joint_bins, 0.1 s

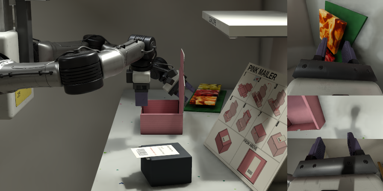R joints 99 37 -89 105 103 -83 69, 500 -107 152, 0 21 -98, 0 -98 -21, 60. L joints 90 57 -103 89 59 -30 -50, 689 363 58, 77 -17 -61, -60 13 -79, 40. Torso joints 285. Base. Camera 528 -1614 502, -1 97 -22, 100 1 0

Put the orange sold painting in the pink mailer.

128 128 128 128 128 128 128 164 127 123 128 121 132 130 125 109 128 128 128 128
